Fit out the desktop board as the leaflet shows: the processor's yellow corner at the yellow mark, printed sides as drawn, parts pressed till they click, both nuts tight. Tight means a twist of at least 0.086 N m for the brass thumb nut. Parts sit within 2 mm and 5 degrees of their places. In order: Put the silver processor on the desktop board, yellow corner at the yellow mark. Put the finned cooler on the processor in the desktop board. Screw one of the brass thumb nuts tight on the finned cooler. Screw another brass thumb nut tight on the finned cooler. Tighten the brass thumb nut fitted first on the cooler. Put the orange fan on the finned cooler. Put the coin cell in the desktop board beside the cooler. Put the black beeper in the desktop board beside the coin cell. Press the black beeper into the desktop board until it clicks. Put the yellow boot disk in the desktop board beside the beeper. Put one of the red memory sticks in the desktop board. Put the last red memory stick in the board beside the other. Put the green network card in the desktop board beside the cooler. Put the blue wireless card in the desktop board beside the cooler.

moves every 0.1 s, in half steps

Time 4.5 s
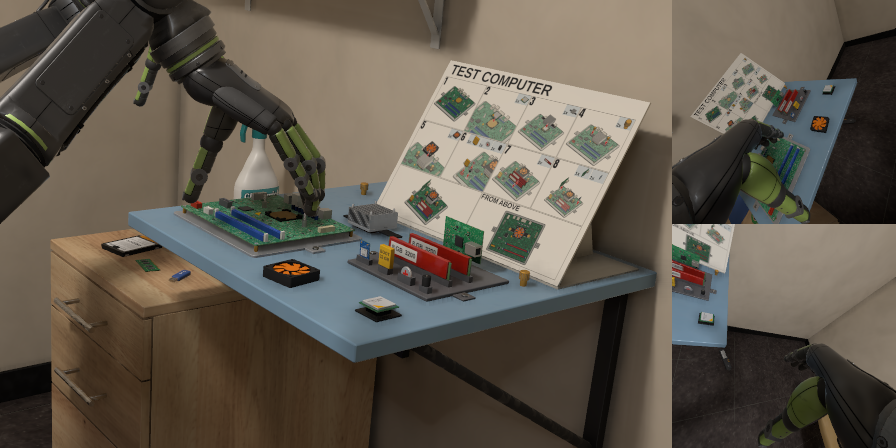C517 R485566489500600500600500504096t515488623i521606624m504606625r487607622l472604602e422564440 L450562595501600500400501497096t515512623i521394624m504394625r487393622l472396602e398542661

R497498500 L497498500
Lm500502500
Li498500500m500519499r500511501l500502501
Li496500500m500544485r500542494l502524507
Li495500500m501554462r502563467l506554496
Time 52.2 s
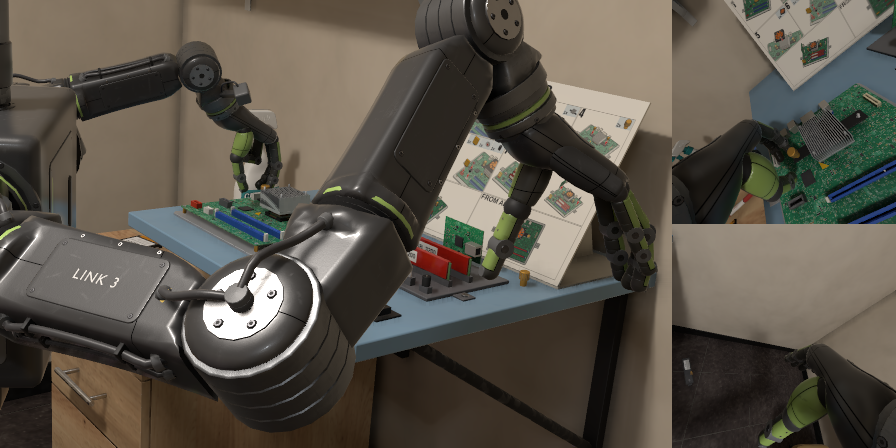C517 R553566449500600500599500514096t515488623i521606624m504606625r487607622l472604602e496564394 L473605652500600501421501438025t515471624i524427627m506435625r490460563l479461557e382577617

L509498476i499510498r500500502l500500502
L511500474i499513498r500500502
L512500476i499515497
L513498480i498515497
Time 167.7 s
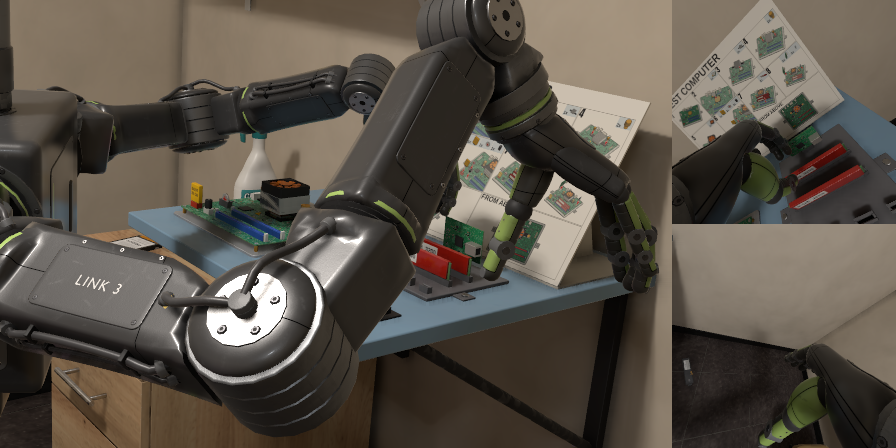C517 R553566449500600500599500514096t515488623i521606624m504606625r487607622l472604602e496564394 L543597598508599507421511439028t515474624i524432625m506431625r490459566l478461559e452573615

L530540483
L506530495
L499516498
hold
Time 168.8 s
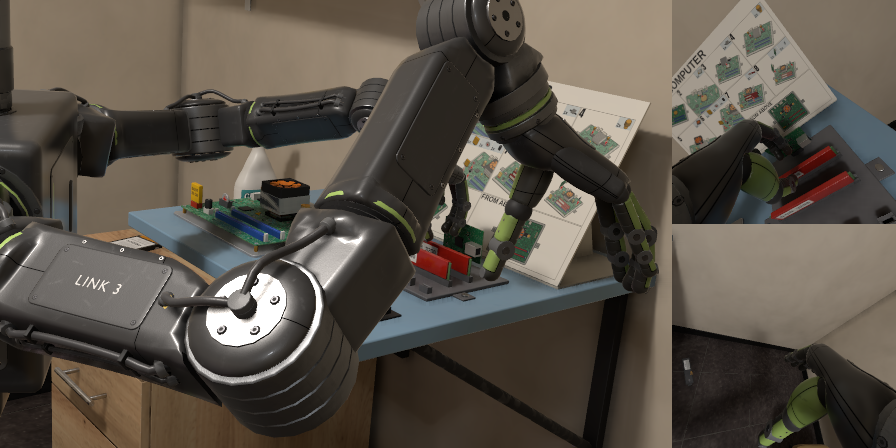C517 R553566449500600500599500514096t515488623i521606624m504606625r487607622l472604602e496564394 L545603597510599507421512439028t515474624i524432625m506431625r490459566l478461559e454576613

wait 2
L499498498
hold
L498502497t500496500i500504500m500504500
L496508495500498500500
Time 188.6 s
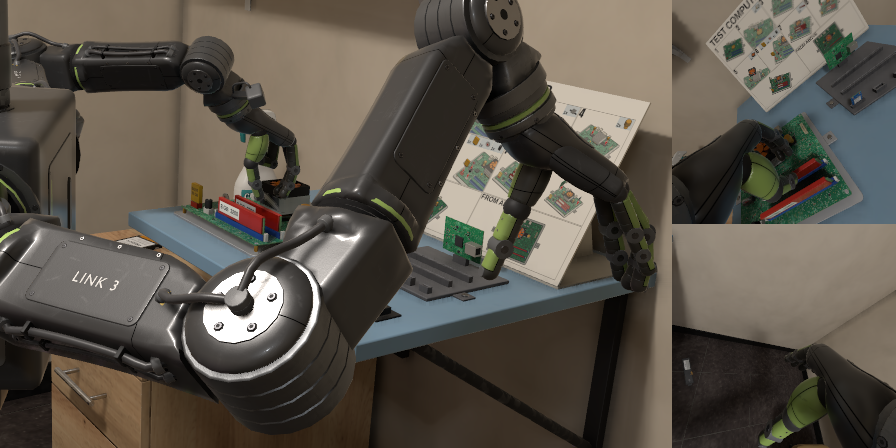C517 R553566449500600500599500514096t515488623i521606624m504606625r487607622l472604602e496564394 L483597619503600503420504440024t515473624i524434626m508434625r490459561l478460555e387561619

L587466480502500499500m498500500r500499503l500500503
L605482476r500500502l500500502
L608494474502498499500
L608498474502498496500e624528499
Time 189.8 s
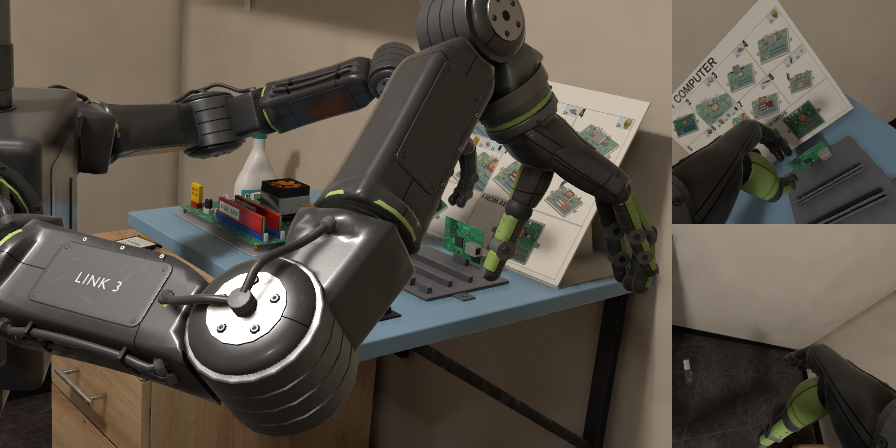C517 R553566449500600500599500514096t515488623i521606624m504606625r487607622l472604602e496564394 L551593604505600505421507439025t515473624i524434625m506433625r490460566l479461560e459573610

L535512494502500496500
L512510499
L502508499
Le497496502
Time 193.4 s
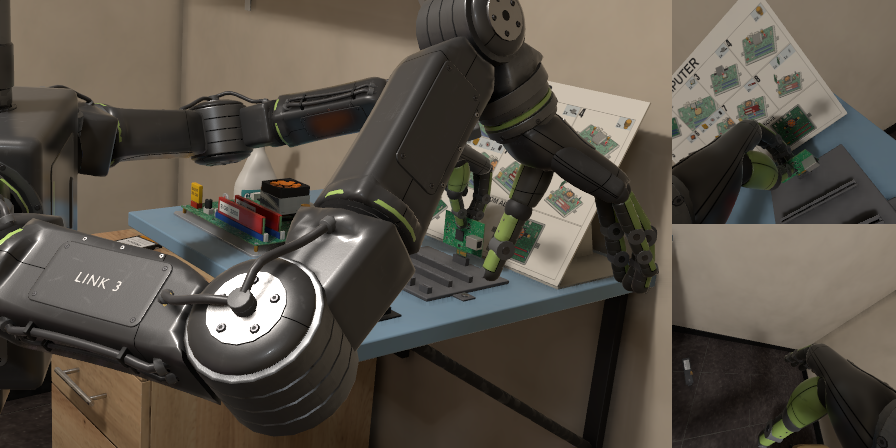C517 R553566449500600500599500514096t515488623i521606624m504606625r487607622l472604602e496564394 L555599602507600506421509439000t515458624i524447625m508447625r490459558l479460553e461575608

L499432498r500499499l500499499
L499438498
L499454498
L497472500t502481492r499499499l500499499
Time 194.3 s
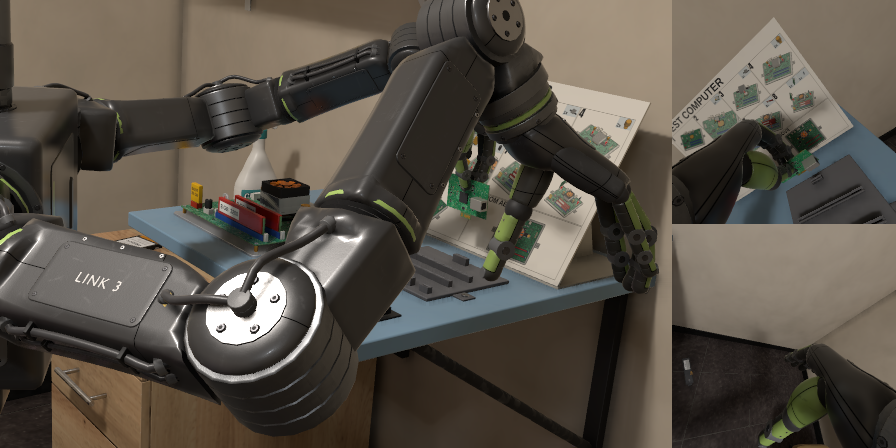C517 R553566449500600500599500514096t515488623i521606624m504606625r487607622l472604602e496564394 L555585603507600506421509439000t516458624i524447625m508447625r490458556l478458551e464569606

B501500513
B503501528
B505501541
B506501552
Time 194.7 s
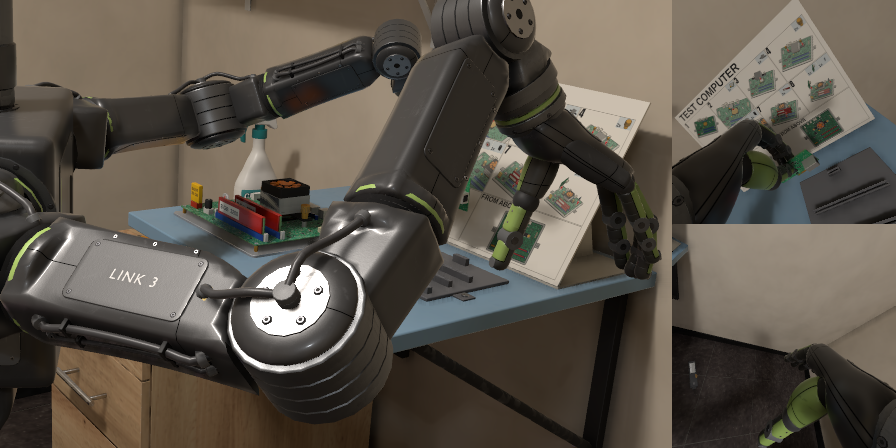C517 R557566460500600500598500522096t515488623i521606624m504606625r487607622l472604602e504564401 L547585613506600506426509433000t516458624i524447625m508447625r490458556l478458551e456569610

B506502562
B507502569
B507502572
B507502571
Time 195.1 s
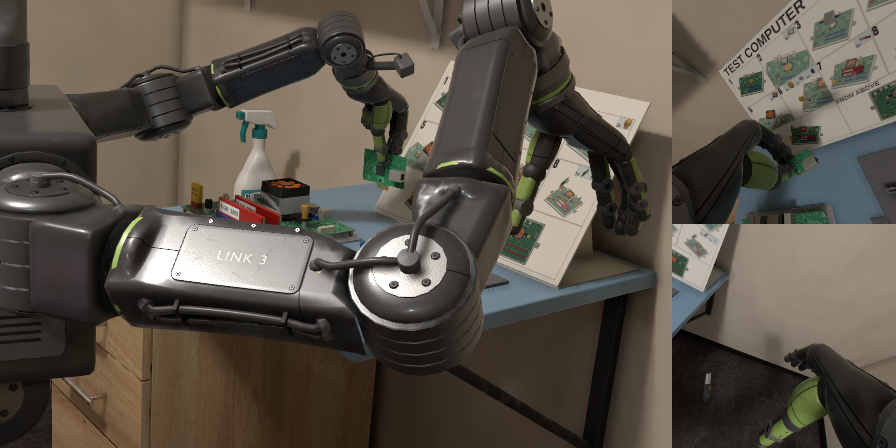C517 R563566491500600500591500541096t515488623i521606624m504606625r487607622l472604602e523564423 L522585640505600507441509420000t516458624i524447625m508447625r490458556l478458551e434569618

B507502569
L499496498 B507502564
B506501555
B505501544
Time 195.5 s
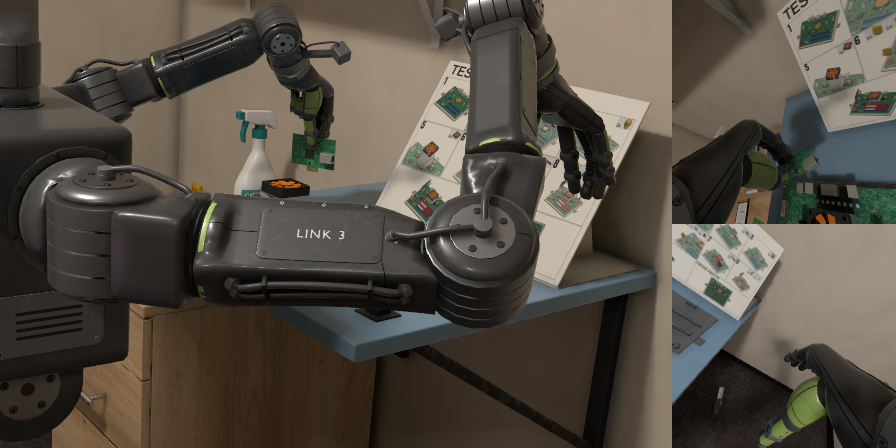C517 R562566522500600500582500558096t515488623i521606624m504606625r487607622l472604602e536564447 L494585660504600508458509410000t516458624i524447625m508447625r490458556l478458551e411569621

B503501531
B502500517
hold
hold
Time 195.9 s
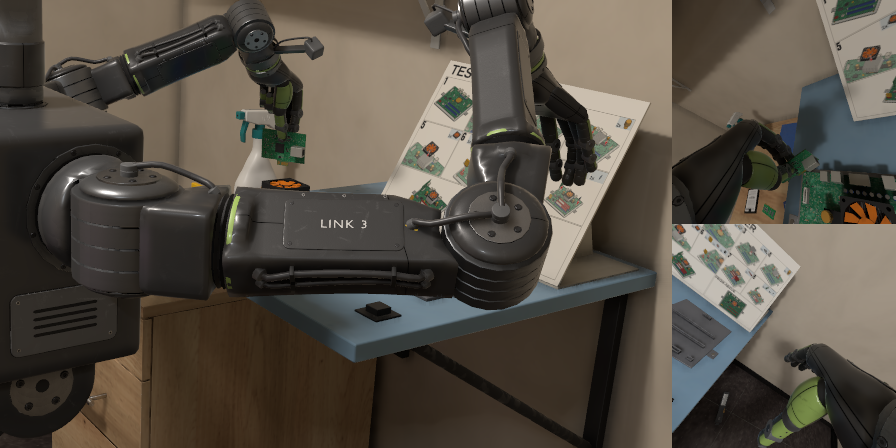C517 R561566532500600500578500563096t515488623i521606624m504606625r487607622l472604602e539564455 L484585665503600508463509407000t516458624i524447625m508447625r490458556l478458551e404569621

hold
hold
hold
L499494498500496500500
L498492497500490500500
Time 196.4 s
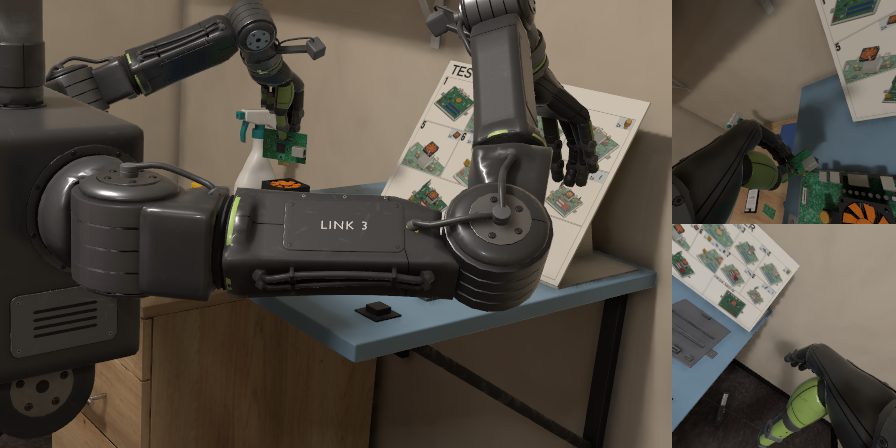C517 R561566531500600500578500563096t515488623i521606624m504606625r487607622l472604602e539564455 L484585664503600508464509407000t516458624i524447625m508447625r490458556l478458551e405569621

L493488498500482500500
L489484496500474500500t503481492i498507497r500499499
L479486496500464500500
L474494495500456500500
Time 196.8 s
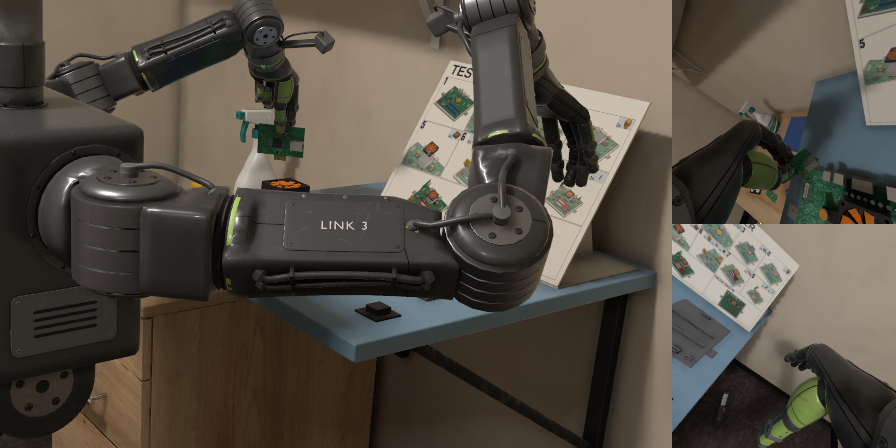C517 R561566531500600500578500563096t515488623i521606624m504606625r487607622l472604602e539564455 L482583664502600508483509402000t516458624i524446625m508447625r490457556l478458551e407568621

L474506495501450502500
L476516495501448502500
L482526496500446500500
L489530498500446500500
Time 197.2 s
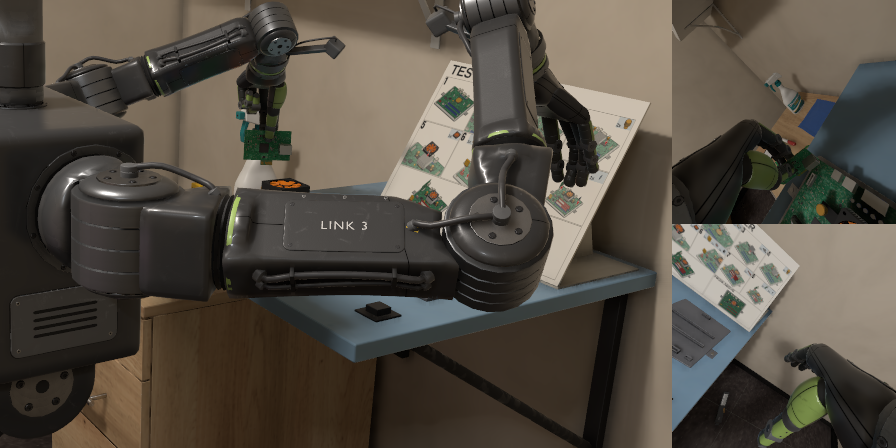C517 R561566531500600500578500563096t515488623i521606624m504606625r487607622l472604602e539564455 L477586663499600508522509403000t516458624i524446625m508448625r490457556l478458551e413569620

Re500502500 L494532499501450502500e539490488
L498530497500454503500
Re500502500 L496522498500460500500e529464488
L497518500500468500500e524466489
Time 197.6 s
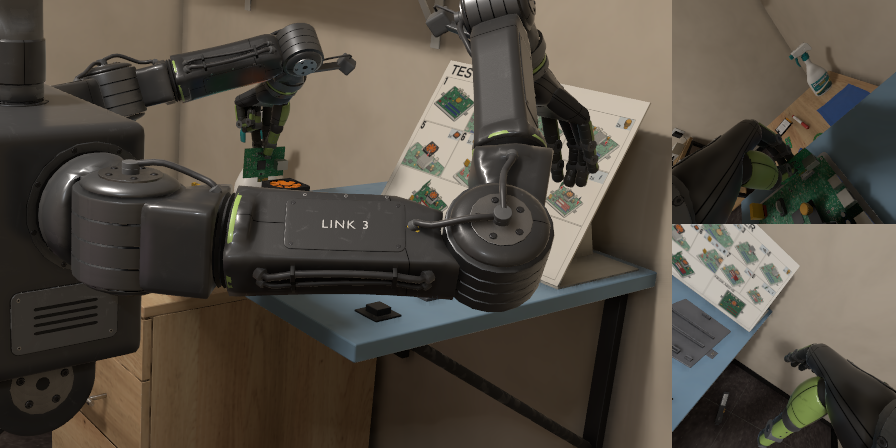C517 R561566531500600500578500563096t515488623i521606624m504606625r487607622l472604602e539564455 L476593663495600507554509416000t516458624i524446625m508448625r490457556l478458551e420565617

L496508501500482500500e517484492
L499504498e508500497
L499502498
L499502498
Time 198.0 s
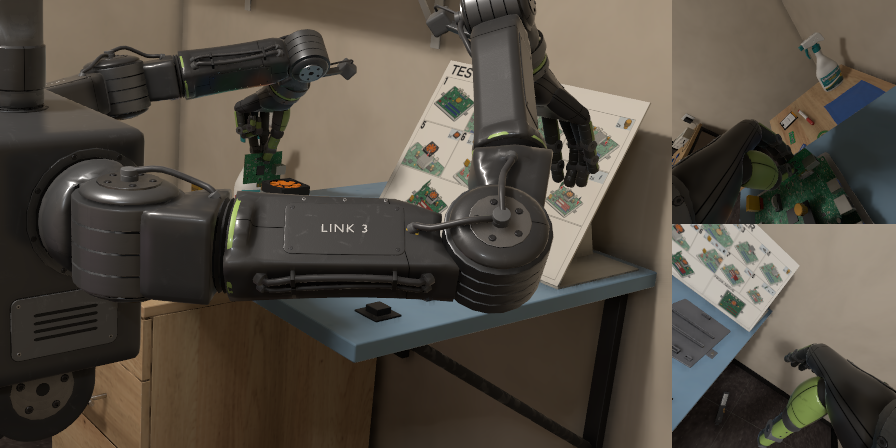C517 R561566531500600500578500563096t515488623i521606624m504606625r487607622l472604602e539564455 L476595663494600507560509421000t516458624i524446625m508448625r490457556l478458551e422563616

hold
hold
hold
L496500501500504497500
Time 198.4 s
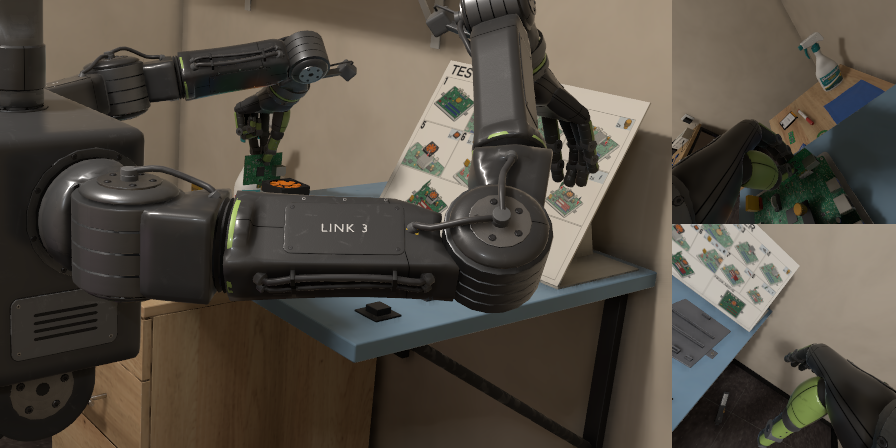C517 R561566531500600500578500563096t515488623i521606624m504606625r487607622l472604602e539564455 L476595663495600507560509420000t516458624i524446625m508448625r490457556l478458551e422563616

L494504502500508497500
L491506502499510498500
L493504500498510497500
L496504501
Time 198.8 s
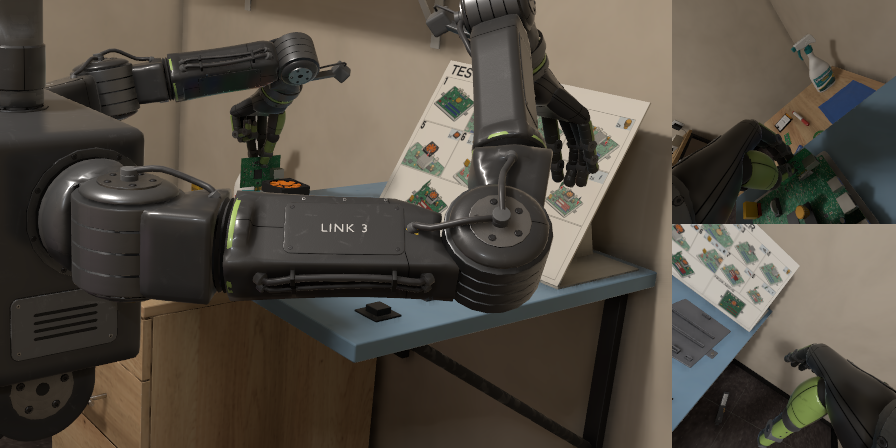C517 R561566531500600500578500563096t515488623i521606624m504606625r487607622l472604602e539564455 L475597664497600506554507416000t516458624i524446625m508448625r490457556l478458551e417565618

L498506501
L499506498
L499506498
L499506498
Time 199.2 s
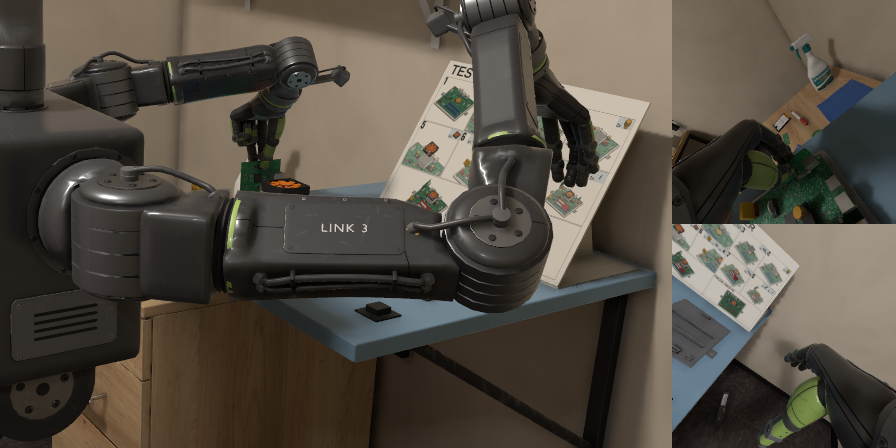C517 R561566531500600500578500563096t515488623i521606624m504606625r487607622l472604602e539564455 L475599664497600506554506416000t516458624i524446625m508448625r490457556l478458551e417566618

L497504500
L499502498
hold
L499498498
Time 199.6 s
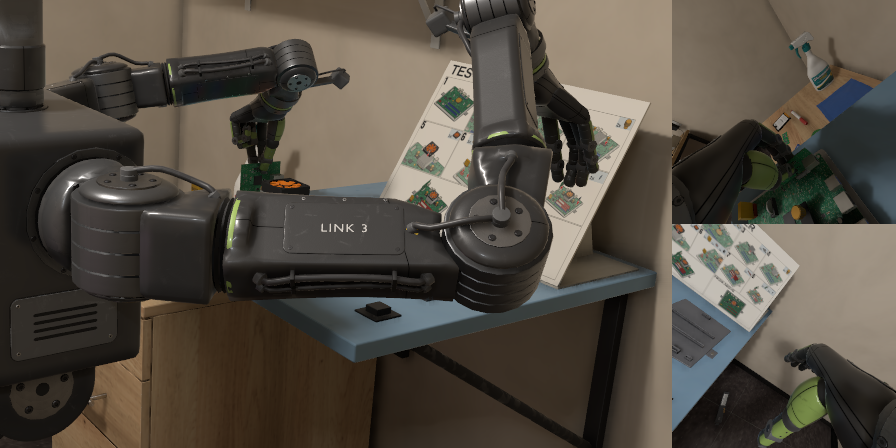C517 R561566531500600500578500563096t515488623i521606624m504606625r487607622l472604602e539564455 L475600664497600506554507416000t516458624i524446625m508448625r490457556l478458551e417566618

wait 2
L499502498t501480491m498511494
L499508498
L497512500
L497516500500502500500
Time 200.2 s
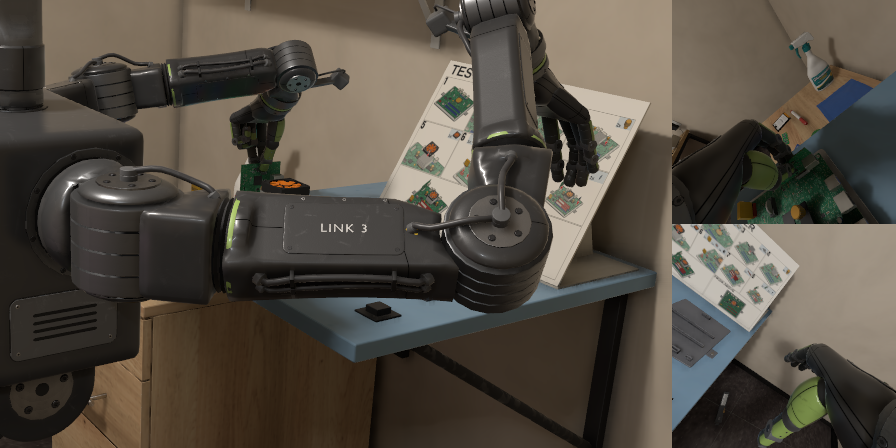C517 R561566531500600500578500563096t515488623i521606624m504606625r487607622l472604602e539564455 L475600664498600506554507416000t516458624i524446625m508448625r490457556l478458551e417567618

hold
hold
L497510500
L499506498
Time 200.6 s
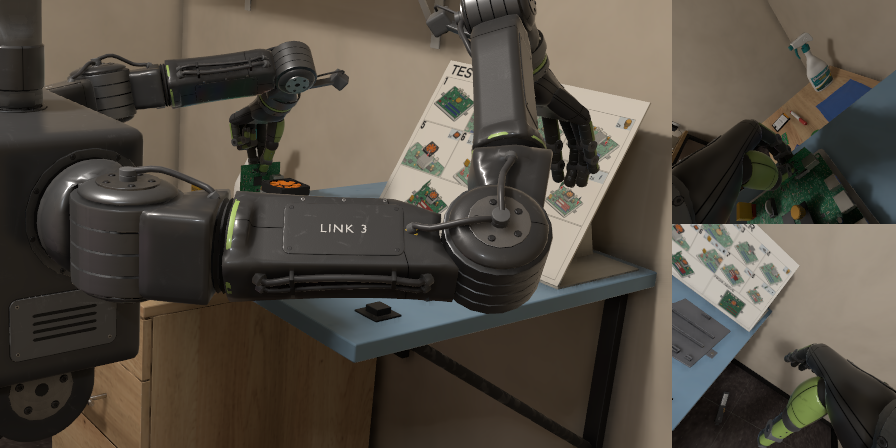C517 R561566531500600500578500563096t515488623i521606624m504606625r487607622l472604602e539565455 L475600664498600507554507416000t516458624i524446625m508448625r490457556l478458551e416567619

L499500498
L497496500
hold
hold
hold
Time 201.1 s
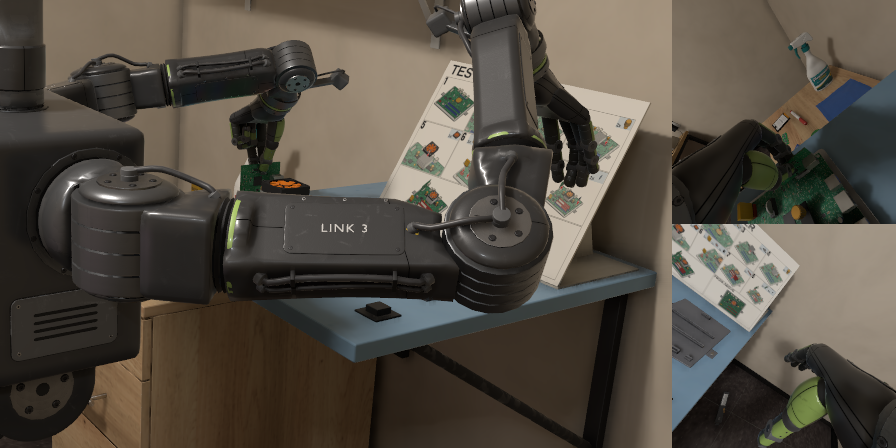C517 R561566531500600500578500563096t515488623i521606624m504606625r487607622l472604602e539564455 L475600664497600506554507416000t516458624i524446625m508448625r490457556l478458551e416567619

Lm497512494
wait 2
L497496500t501490497i499504499m498506497
Lt500499500i500500501m500500499
L497492500t500502500i500498500m500498500
L499488498t500503499i500496499m501496499
L499478498t499510499i500489499m501487499r500501502l500501501e502482499
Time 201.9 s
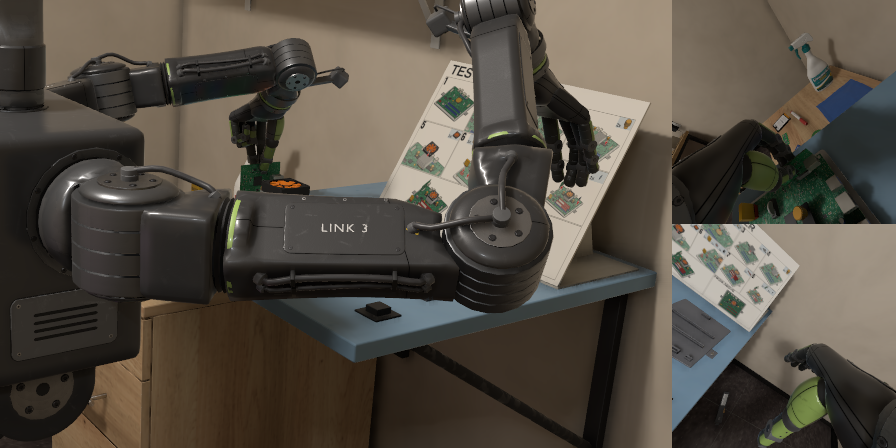C517 R561566531500600500578500563096t515488623i521606624m504606625r487607622l472604602e539564455 L474599664497600506554507416002t516461624i524444625m509446625r490457556l478458551e416566619

L502470493500506500500t499513499i500490500m499487500r500503503l501503503
L517470470501520502500t499509501m498492501r500502506l501502505
L534476442501534502500r500501504
L550480423500546500500m499500500l500500502
